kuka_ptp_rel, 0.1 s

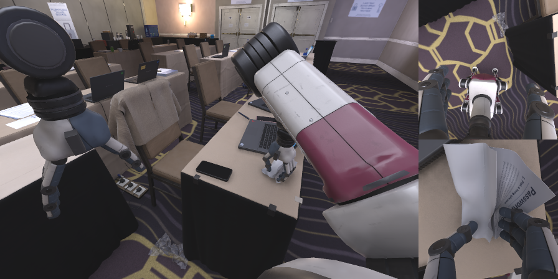R joints 132 13 -50 97 -116 45 -99, 463 -580 19, 2 0 -100, -99 -15 -2, 34, tips 0 -27 145, 23 27 147, 0 25 146, -23 27 147. L joints 141 10 75 90 123 83 -17, 531 -21 269, 0 0 -100, 0 -100 0, 126, tips 0 76 145, 23 -74 147, 0 -74 147, -23 -74 147. Torso joints 124. Camera 218 -53 520, 67 -50 -55, -60 -80 0

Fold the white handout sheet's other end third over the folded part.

R: PTP_REL {A1 0.21, A2 0.35, A3 0.28, A4 0.11, A5 -0.26, A6 -0.42, A7 -0.62}
R: GRIP(48.7)
R: SET_thumb({thumb_x 0.0, thumb_y -3.2, thumb_z 0.0})
R: SET_index({index_x 0.0, index_y 2.7, index_z 0.2})
R: SET_middle({middle_x 0.0, middle_y 3.8, middle_z -0.4})
R: SET_ring({ring_x 0.0, ring_y 2.5, ring_z 0.3})
L: PTP_REL {A1 -0.02, A2 -0.04, A3 -0.01, A4 -0.07, A5 0.00, A6 0.02, A7 -0.03}
